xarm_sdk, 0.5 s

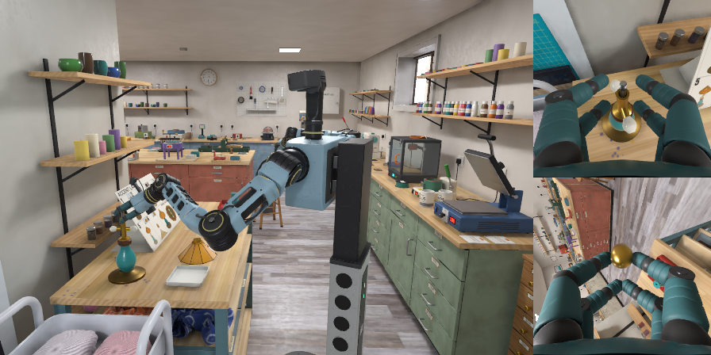R 456 -614 1147, 58 -57 -58, -34 47 -81, 19, tips 19 -18 131, 19 17 130, -19 6 127, -19 -6 127. L 637 356 1041, 82 14 -56, 17 -99 0, 30, tips 18 23 131, 19 -23 131, -19 -23 131, -19 23 131. Base. Camera -335 1215 1441, 42 -88 -21, -90 -43 1
right.set_servo_cartesian([456.3, -613.7, 1146.7, -125.3, 4.4, -137.5])
right.set_gripper_position(145)
right.move_thumb(18.8, -17.9, 130.8)
right.move_index(18.6, 17.4, 130.2)
right.move_middle(-18.6, 5.7, 126.8)
right.move_ring(-18.6, -5.7, 127.0)
left.set_servo_cartesian([636.8, 356.0, 1041.4, 179.5, -55.9, 10.1])
left.set_gripper_position(228)
left.move_thumb(18.3, 23.2, 131.3)
left.move_index(18.6, -23.0, 131.1)
left.move_middle(-18.6, -22.8, 131.2)
left.move_ring(-18.6, 22.9, 131.0)
base.move(0.0, 0.0, 0.0)

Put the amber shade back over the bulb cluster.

right.set_servo_cartesian([455.6, -613.4, 1147.3, -125.3, 4.3, -137.6])
right.set_gripper_position(33)
right.move_thumb(18.8, -3.9, 125.8)
right.move_index(17.6, -6.6, 119.2)
right.move_middle(-18.6, -4.3, 121.5)
right.move_ring(-18.6, 5.0, 121.7)
left.set_servo_cartesian([576.5, 302.6, 1034.1, 179.9, -55.5, 3.7])
left.set_gripper_position(318)
left.move_thumb(18.3, 29.2, 131.3)
left.move_index(18.6, -29.0, 131.1)
left.move_middle(-18.6, -28.3, 131.2)
left.move_ring(-18.6, 28.9, 131.0)
base.move(-0.2, -0.1, 0.0)
